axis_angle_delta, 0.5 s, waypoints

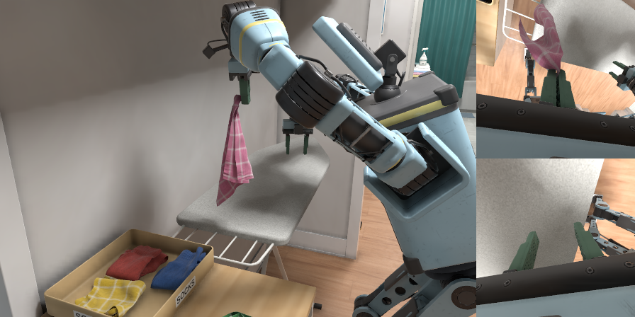R 391 -251 1011, 0 0 -100, -97 -26 0, 55. L 465 183 1284, 1 -26 -96, 4 -96 26, 2. Base. Camera 179 1155 1466, 29 -90 -33, -95 -30 -1

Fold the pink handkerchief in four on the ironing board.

left position: 0.1 -0.3 -0.1; rotation: 0.00 -0.24 -0.97 2.1; gripper: 0.0
base: 0.0 0.0 0.0
